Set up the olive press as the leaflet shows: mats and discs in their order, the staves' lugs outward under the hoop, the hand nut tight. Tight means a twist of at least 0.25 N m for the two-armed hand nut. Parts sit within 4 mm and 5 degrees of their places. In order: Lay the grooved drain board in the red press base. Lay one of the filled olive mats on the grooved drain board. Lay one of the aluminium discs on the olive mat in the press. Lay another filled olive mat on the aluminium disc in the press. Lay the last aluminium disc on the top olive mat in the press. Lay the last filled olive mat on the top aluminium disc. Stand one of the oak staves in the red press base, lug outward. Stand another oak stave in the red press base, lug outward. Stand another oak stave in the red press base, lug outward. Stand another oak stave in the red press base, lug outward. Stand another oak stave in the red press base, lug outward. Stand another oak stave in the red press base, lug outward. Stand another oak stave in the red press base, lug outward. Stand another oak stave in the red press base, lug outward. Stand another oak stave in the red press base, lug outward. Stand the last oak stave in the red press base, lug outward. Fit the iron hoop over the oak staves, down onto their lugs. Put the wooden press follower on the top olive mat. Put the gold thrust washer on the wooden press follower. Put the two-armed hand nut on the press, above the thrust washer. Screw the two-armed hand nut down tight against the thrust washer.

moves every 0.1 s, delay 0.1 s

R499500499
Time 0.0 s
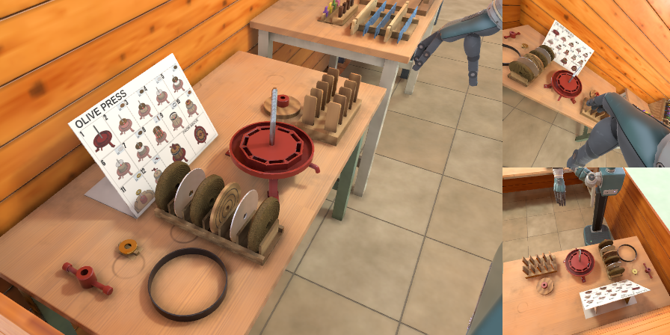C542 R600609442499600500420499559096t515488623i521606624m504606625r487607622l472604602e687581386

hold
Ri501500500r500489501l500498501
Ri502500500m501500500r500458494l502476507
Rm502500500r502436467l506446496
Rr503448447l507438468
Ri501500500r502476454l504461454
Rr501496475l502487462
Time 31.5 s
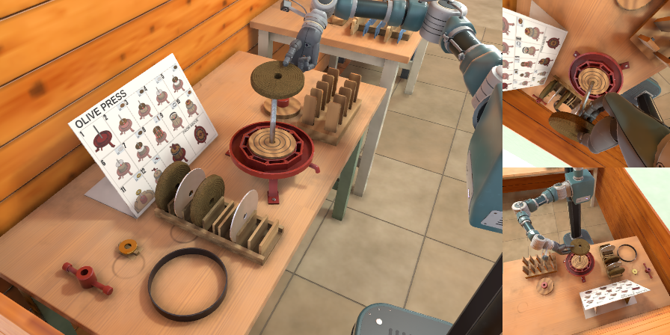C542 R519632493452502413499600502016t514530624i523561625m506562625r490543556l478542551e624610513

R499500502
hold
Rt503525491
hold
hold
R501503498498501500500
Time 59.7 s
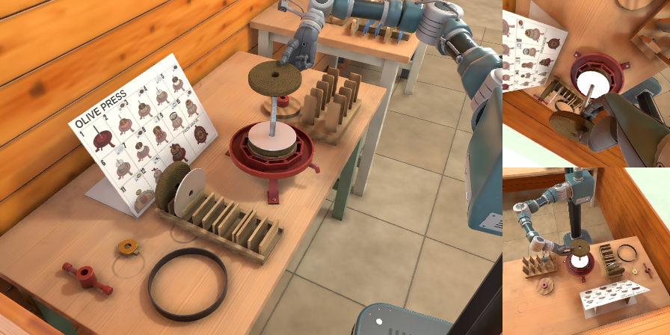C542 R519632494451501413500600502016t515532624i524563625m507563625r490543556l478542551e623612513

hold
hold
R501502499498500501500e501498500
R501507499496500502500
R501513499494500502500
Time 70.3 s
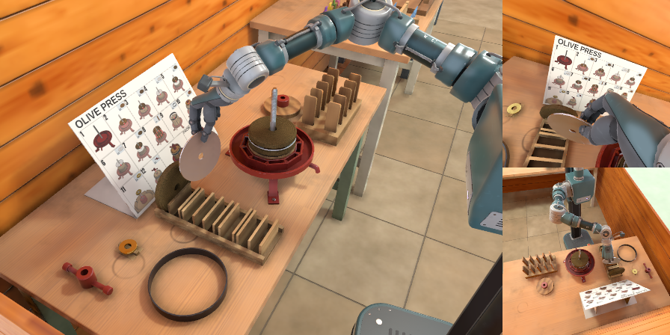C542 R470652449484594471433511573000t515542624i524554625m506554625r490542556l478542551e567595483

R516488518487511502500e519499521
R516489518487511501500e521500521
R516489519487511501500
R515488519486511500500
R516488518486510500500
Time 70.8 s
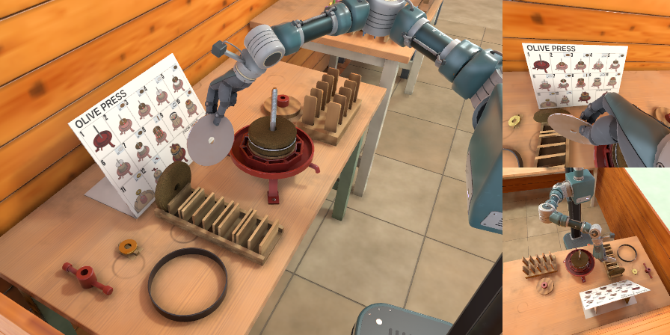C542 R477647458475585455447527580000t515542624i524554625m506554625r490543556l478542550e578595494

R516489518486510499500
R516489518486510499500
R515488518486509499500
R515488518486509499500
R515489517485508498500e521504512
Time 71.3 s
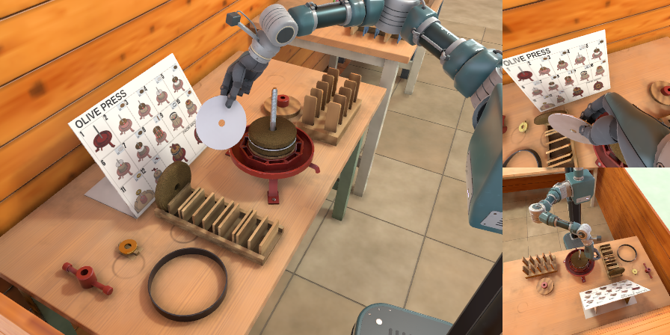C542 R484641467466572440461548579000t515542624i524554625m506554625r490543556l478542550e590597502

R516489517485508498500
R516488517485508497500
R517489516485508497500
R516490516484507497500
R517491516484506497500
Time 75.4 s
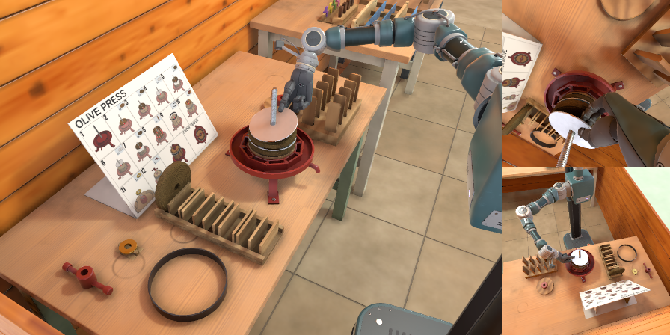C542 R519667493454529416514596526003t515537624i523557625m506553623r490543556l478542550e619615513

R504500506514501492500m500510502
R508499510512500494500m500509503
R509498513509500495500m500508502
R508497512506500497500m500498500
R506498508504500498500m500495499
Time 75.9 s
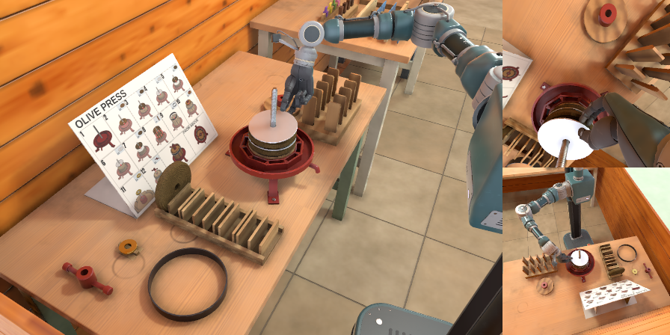C542 R522668499458551425525586544009t515537624i523558625m506564626r490543556l478542550e619612513

Rt500498500r500498504l500498504
Ri501501500l500499503
Rr500498507l501498506
Rm501500500r500500504l501499502
R501498499501500500500r500500502l501498503
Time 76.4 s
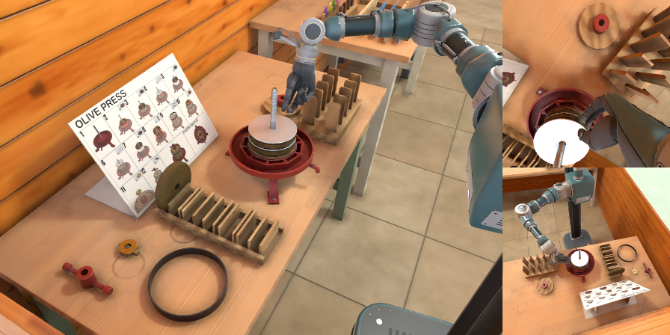C542 R523668500458553426526585546009t515535624i524558625m506558625r490541562l478540556e619612513

R501494501502500499500r500500502l501499503e499493499
R501489503504499498500t500496500i500504500m500504500r500500502e497492499
R498483502507498499500t500491500i500510500m500510500
R494481500510497499500t500487500i500513500m500513500r500500502l500500501
R486482496512495501500
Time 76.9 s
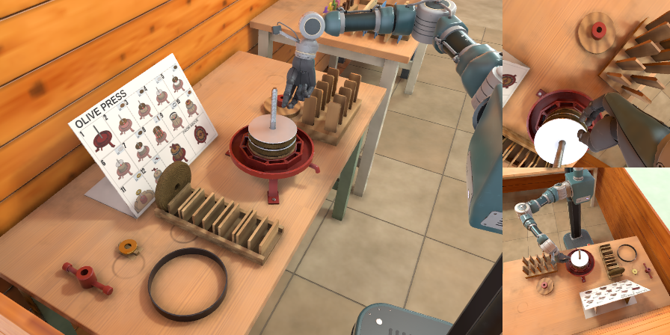C542 R522662502461561431527579555025t515527624i524567625m507567625r490541565l479539559e617608512

R478485490513492503500r500499501
R473489485513491505500r500499501
R470492482513490505500
R470493481513489505500
R469493481513489505500e473491490
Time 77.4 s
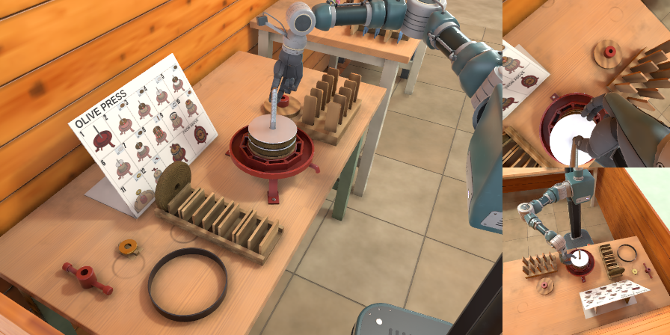C542 R510658497467572439513567573036t515521624i524572625m507572625r490540566l479538559e605604509

R470494480512489505500e474491489
R472495479512488505500e474491488
R473497478512488505500e475495488
R473497478512488504500e473496486
R474500477512488503500e474497485
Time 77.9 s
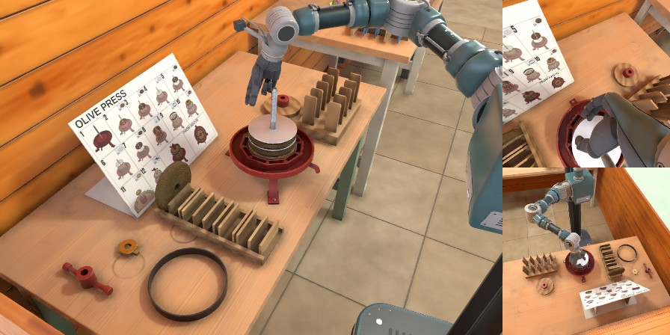C542 R493656486474583451489548587036t515521624i524572625m507572625r490540566l479538559e591600503

R474500476512487503500e474497484
R475501475511487503500e476498484
R476503474511487503500e476499483
R477505474511486502500e476501482
R476505474510486502500e476500480
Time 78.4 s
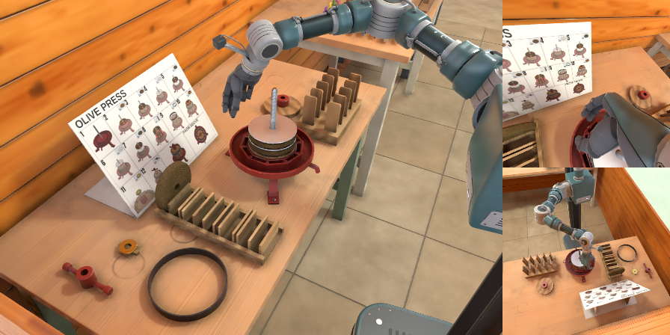C542 R480657474480591464465528589036t515521624i524572625m507572625r490540566l479538559e578598494

R477506474510486502500e475502479
R477505474510486501500
R477505474510486501500
R477505474510486501500
R477506474510486500500
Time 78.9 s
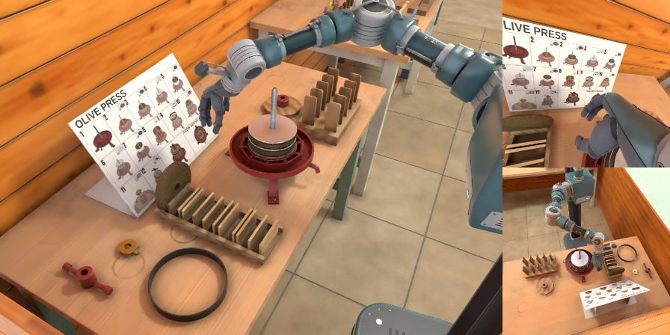C542 R468660463487596475445514582036t515521624i524572625m507572625r490540566l479538559e565600483

R477505474509485499500
R476505474509485499500
R476505474509485499500e479506467
R477505474509485498500
R477504474508486498500
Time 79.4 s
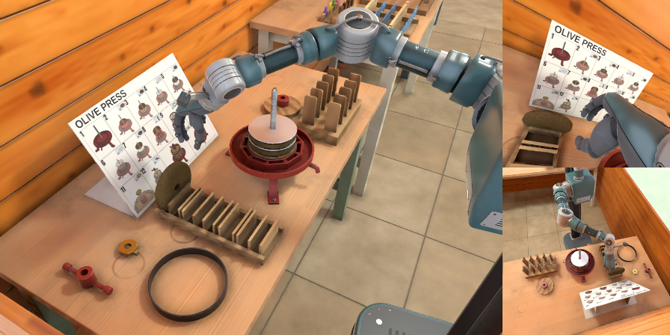C542 R456664451494599489425503566036t515521624i524572625m507572625r490540566l479538559e554603467

R480506476507487498500
R483506479507488498500
R488505485505491499500
R493503490503495500500
R498501495501498500500
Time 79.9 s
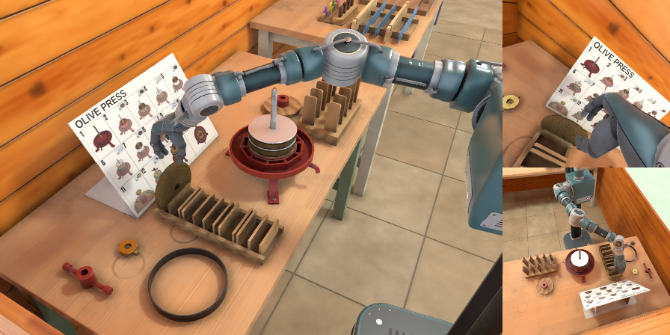C542 R446667442500600499413500549036t515521624i524572625m507572625r490540566l479538559e548608453

hold
hold
R501501498
R500503498
R500508497
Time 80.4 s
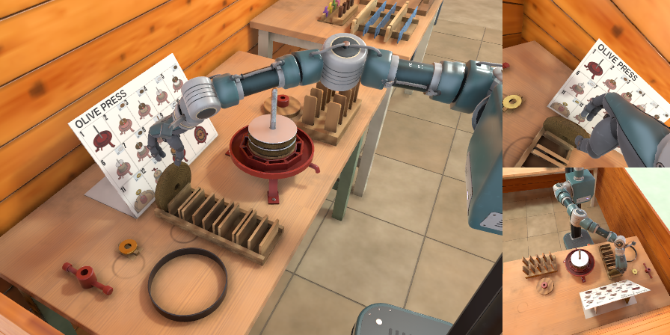C542 R446668441500600500412500548036t515521624i524572625m507572625r490540566l479538559e548609452

R500513497
R501519498
R501522498
R501518499
R502512499
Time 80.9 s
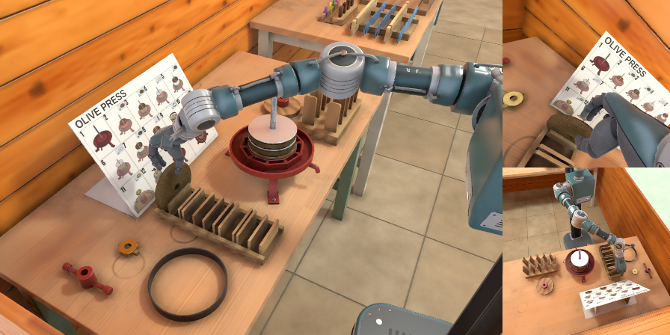C542 R445676440500600500412500548036t515521624i524572625m507572625r490540566l479538559e547615450

R502505499
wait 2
Rt500502500i500498500m500498500
Rt500505500i500496500m500496500
Ri500496500
Ri500496500m500496500
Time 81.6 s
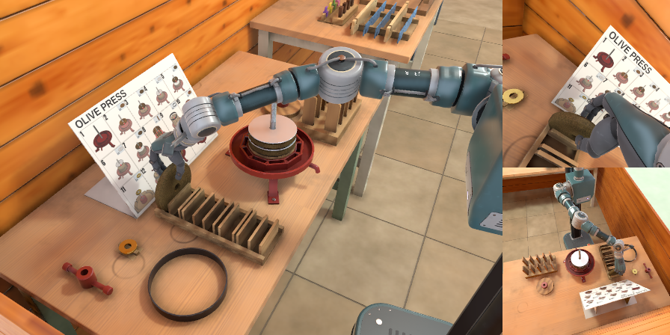C542 R445678440500600500412500548029t515525624i524569625m507569625r490540566l479538559e547616450

Rt500503500i500496500m500496500
Ri500496500m500496500
Rt500503500i500496500m500496500
Rt500503500i500495500m500496500
Rt500503500i500495500m500496500
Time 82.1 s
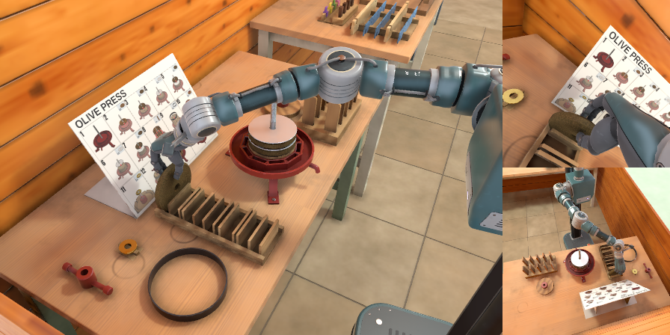C542 R445678440500600500412500548021t515528624i524564625m507564625r490540566l479538559e547616450

Rt500499500i499500500m499500500
Rt501509498i499497499m499497499r500500499l500501499
Rt502519494i498492497m499493497r500500497l500501498
Rt503525491i498488496m500489495l501500497
Rt502523492r500500497l501501497
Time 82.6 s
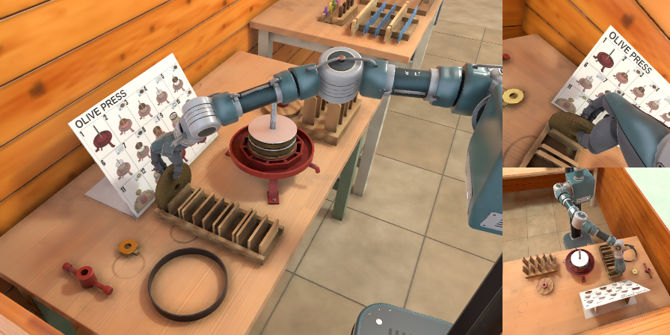C542 R445678440500600500412500548017t515531624i523562625m506563625r490540564l479539557e547616450

Rt502523492i498487496m500488495r500500497
Rr500500497l500500498
Rr500500497l500500498
Rr500500497l500500498
hold
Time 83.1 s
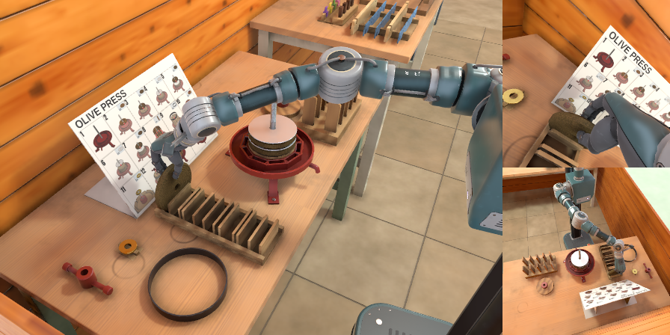C542 R445678440500600500412500548016t515530624i523562625m507562625r490540559l479540553e547616450

R502499499r500501497l500501498
hold
hold
hold
R502493499r499501499l500501499
R502486500
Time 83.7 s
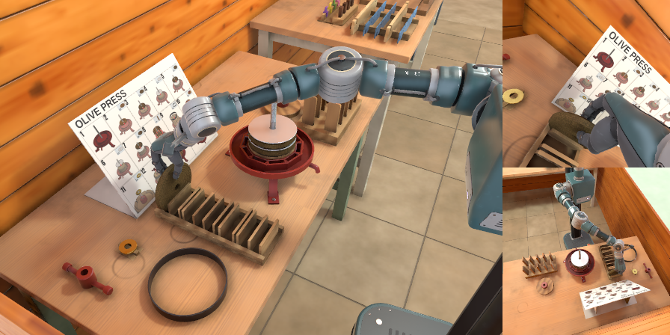C542 R445678440500600500412500548016t515530624i523562625m507562625r490541557l478541551e547615451

R502474500
R504465501499501501500t501523492r500502499
R507463503497503501500
R510466507495505502500
R514474511493508503500
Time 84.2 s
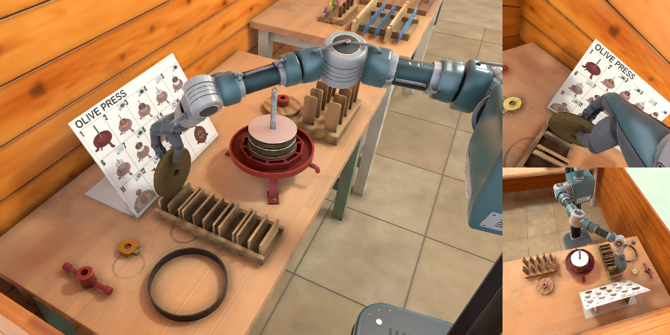C542 R448661443497600495415500553016t514530624i523562625m507562625r490543556l478542551e550607457

R518481514491511504500
R520485515489512504500
R521486515488512504500
R520487515488512503500
R520488515488512502500
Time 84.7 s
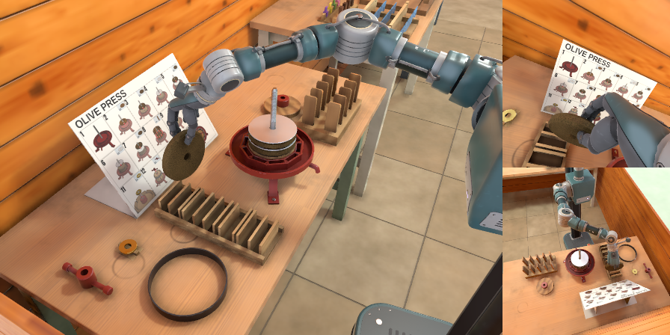C542 R457655449488597478427506568016t514530624i523562625m507562625r490543556l478542551e559602475

R520487515487511502500
R521487516487511502500
R521488516487511501500e521498524
R520488515487511501500e521498522
R520488515487511501500e521500521
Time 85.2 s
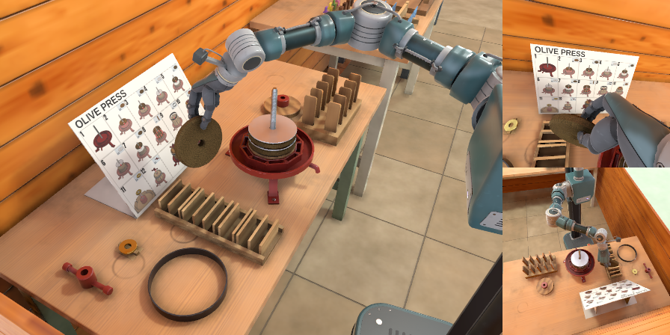C542 R467649457478589460442521578016t514530624i523561625m507562625r490543556l478542551e570601488

R520489516486511500500e521502520
R520489516486510499500
R520488515486510499500
R520489515486510499500t504524492i499488496
R520488515485509499500
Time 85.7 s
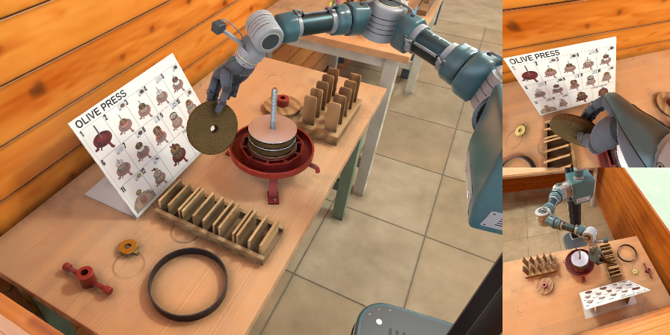C542 R477643465468577444457541580016t514530624i523561625m507562625r490543556l478542551e582602498

R520488515485508498500
R520488514485508498500
R520488514485508497500
R520488514485508497500
R520488514484507497500
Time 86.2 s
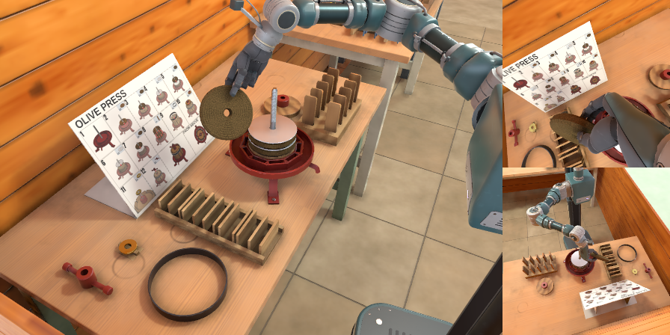C542 R487637473461561431471563572016t514530624i523561626m507562625r490543556l478542551e594604505

R520489514484507497500e522504510
R520489515484506497500e522503509
R520490514484506496500
R521491514484505496500
R521492514484505496500
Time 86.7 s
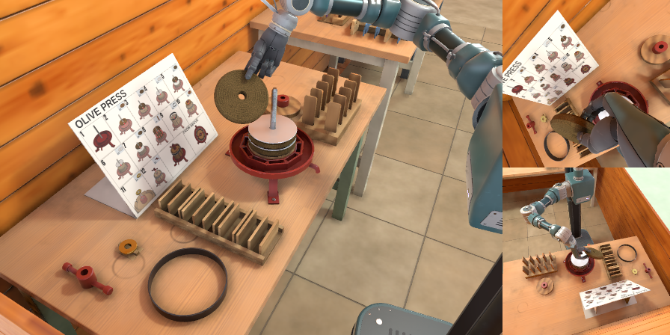C542 R497631480456541420482583553016t514530624i523561626m507562625r490543556l478542551e605607510

R522494514484504496500
R522496513483504495500
R522498513483503495500
R522500513483503495500
R523503513483502496500
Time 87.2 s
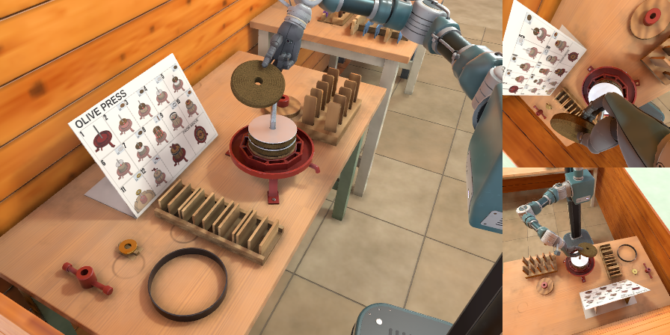C542 R508629488452520414493596527016t514530624i524561625m507562625r490543556l478542551e615611512

R523506512484501496500
R521507510485501496500
R518507508487501496500
R513506505490500497500
R509503502494500498500
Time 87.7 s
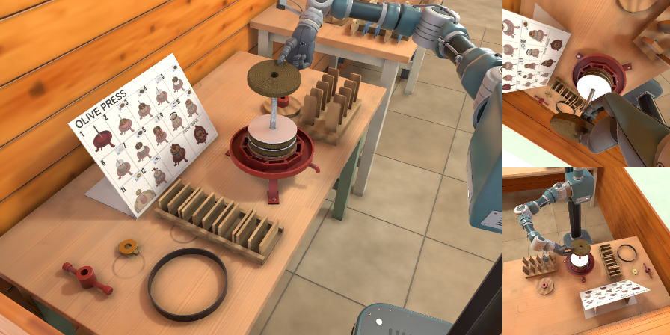C542 R518632493451502413499600503016t515530624i524561625m507562625r490543556l478542551e622615513

R505501500497500499500
hold
hold
hold
hold
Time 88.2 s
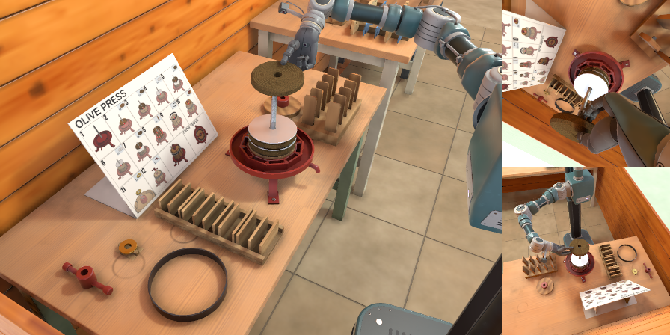C542 R519633494451500413500600500016t515530624i524561625m507562625r490543556l478542551e623615513

hold
R500499498
hold
R500499498
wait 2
R500502499498500501500
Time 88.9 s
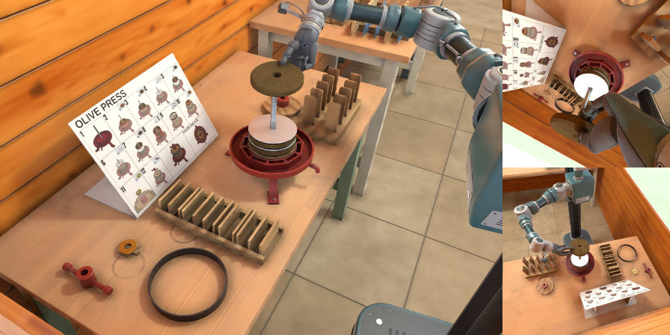C542 R519633493451500413500600500016t515530624i524561625m507562625r490543556l478542551e623615513

R500506499496500501500
R499511500494500502500
R498515500493500502500
R499518500495500502500t504524491
R500518499497500501500
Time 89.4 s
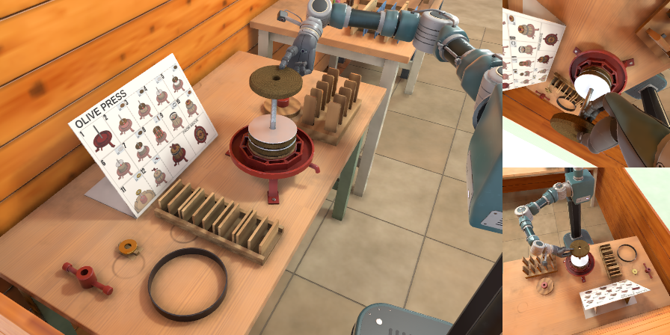C542 R518638494451492413498600492016t515530624i524561625m507562625r490543556l478542551e622619513

R501518499499500500500e497502500
R501521498501500499500
R501527498504500498500
R501535498506500497500
R501537498508500496500
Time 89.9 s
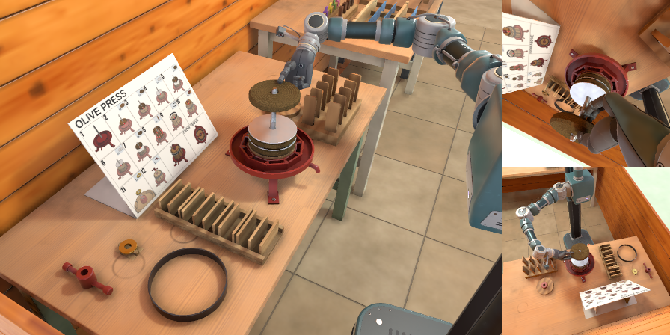C542 R518651494451495413500600494016t515530624i524562626m507562625r490543556l478542551e621621513

R502534498511500495500t503518494i499491497m499491497
R503522497514500493500t501506498i500497499m500497499
R503510498515500493500t500499500i500501500m500501500
R503502497516500492500t500499500
R503501498517499492500t500499500i499502500m500502500
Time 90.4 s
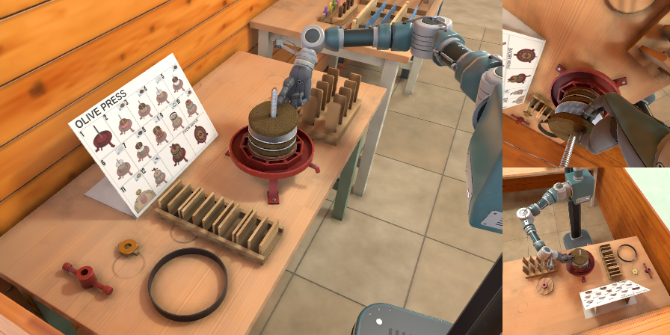C542 R519664494453523415512597519019t515528624i524563626m507562625r490543556l478542551e620620513

R504500501517499492500t500498500i500502500m500503500
R505498504516500493500t500496500i500505500m500506500r500499501l500499501
R508498509513500494500m500507500r500499502
R509497513510500495500t500499500m499505500r500498506l501498505e501492501
R508497513507500497500r500499504l501499504e501494499
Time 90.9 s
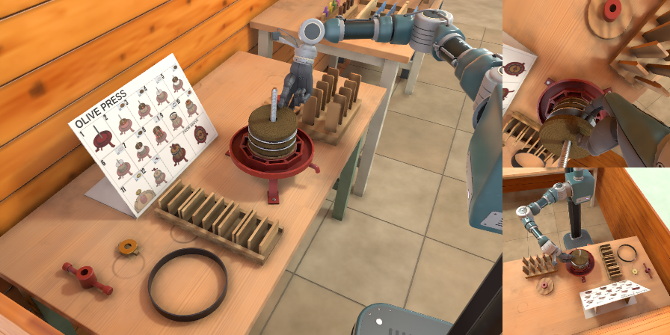C542 R522665498458549424524587543030t515524624i524569626m507569625r490542558l478541552e619615513

R506497508504500498500m499500500r500497505l501499506e501497500
R504499503m500498500r500498504e500500500
R501499500l500499504e499500500
Rr500500502l500500502e499498499
Rl500500501
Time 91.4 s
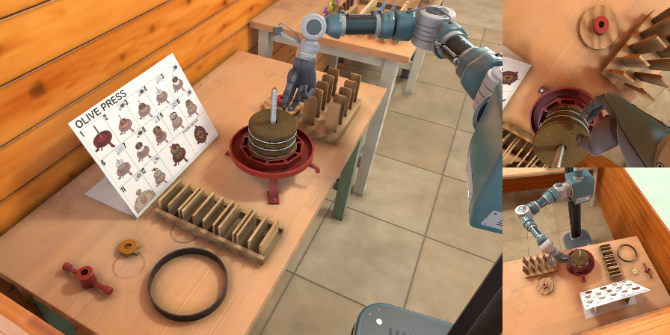C542 R523665501458552426525585546028t515525624i524568626m506568625r490539564l479539559e620614513

R501499499501500500500r500501501
Rr500501501
Rr500501501
hold
R502495500501500499500
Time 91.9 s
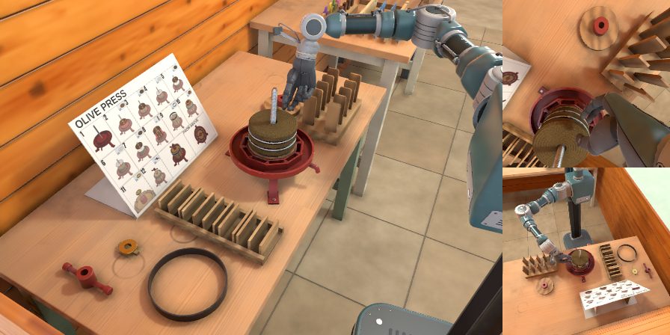C542 R523665501459553426526585546028t515525624i524568626m506568625r490540566l479539559e620614513

R503488503503500498500
R503478505505500498500
R503468505506500497500
R503459504505500497500
R502453503504500498500
